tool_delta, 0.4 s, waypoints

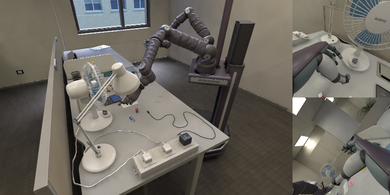R 45 316 1513, -27 -13 -95, -95 -9 29, 114, tips 15 -24 137, 21 109 141, 4 109 141, -13 110 136, -28 111 118. L -182 547 855, -69 71 16, 22 0 98, 38, tips 15 -5 139, 15 -79 140, 7 -35 80, -9 -32 70, -22 -32 63. Camera 666, -2 52 85, 100 3 0

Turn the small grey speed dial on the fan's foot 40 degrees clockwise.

done
